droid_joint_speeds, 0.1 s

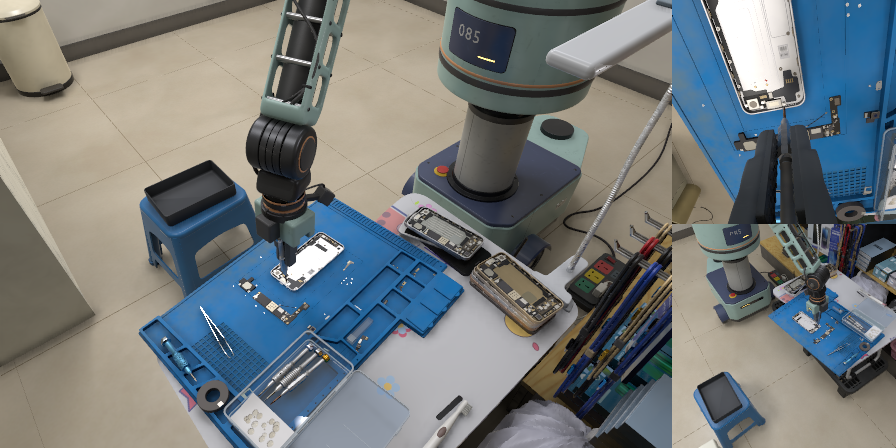R joints 4 85 20 61 -36 34 18, 703 81 483, 9 1 -100, -15 99 0, 10. Torso joints 20. Camera 945 521 1083, -44 -55 -71, -77 63 -1

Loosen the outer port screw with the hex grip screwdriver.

[-0.34, -0.02, -0.51, -0.10, 0.64, 0.05, 1.77, 1.00, 0.000]
